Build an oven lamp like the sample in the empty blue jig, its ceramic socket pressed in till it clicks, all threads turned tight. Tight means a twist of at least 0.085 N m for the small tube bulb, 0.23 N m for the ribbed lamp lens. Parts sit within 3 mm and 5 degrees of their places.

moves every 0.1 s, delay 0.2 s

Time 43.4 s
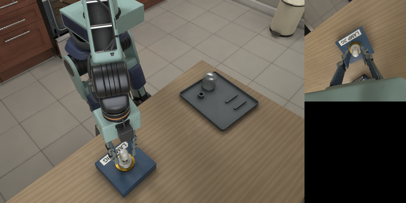C548 R481657341500600500581500558039e463542415

R500500500501448500500
R500501500501448500500
R500501501500447500500
R500500501500448500500
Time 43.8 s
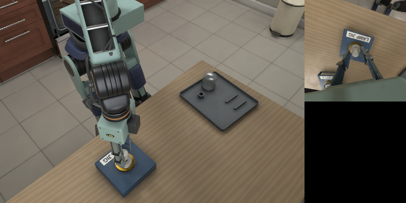C548 R481657341500600500506500600039e455543413

R500500500500448500500
R500500499500447500500
R500500500500447500500
R500500501500448500500
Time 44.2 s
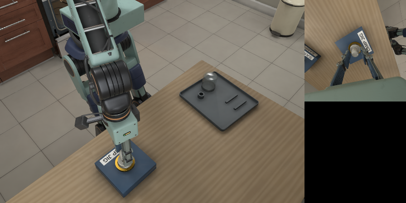C548 R481657341500600500441500581039e451544412

R500501500500448500500
R500500500500455500500
R500500500501467500500
R500500500501479500500
